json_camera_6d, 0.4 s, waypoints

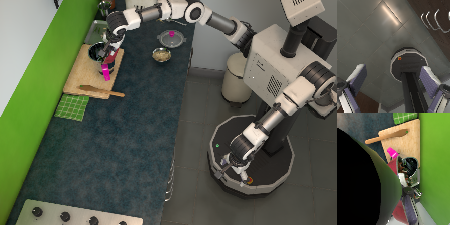R -253 -271 1448, -28 29 91, -87 -47 -12, 14. L 247 235 1285, 0 56 83, -58 -67 46, 96. Camera 1384, 0 -56 -83
{"right": {"position": [-0.253, -0.271, 1.448], "rotation": [-0.400, 0.830, -0.390, -0.872, -0.475, -0.117], "gripper": 0.014}, "left": {"position": [0.247, 0.235, 1.285], "rotation": [-0.812, 0.482, -0.327, -0.583, -0.672, 0.456], "gripper": 0.096}}

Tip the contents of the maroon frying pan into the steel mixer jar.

{"right": {"position": [-0.230, -0.257, 1.471], "rotation": [-0.270, 0.943, -0.197, -0.910, -0.317, -0.267], "gripper": 0.001}, "left": {"position": [0.247, 0.235, 1.285], "rotation": [-0.813, 0.481, -0.329, -0.583, -0.673, 0.455], "gripper": 0.096}}
